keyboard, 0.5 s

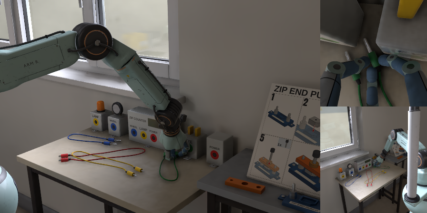R 35 640 1426, 9 84 54, 52 42 -74, 12, tips 0 -15 147, 17 8 147, -9 2 142. Base. Camera 653, -1 30 95, 100 3 0

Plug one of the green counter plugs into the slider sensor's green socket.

> r1 x9 thumb 0 24 -16 index -32 -19 -25 middle 32 -18 -23
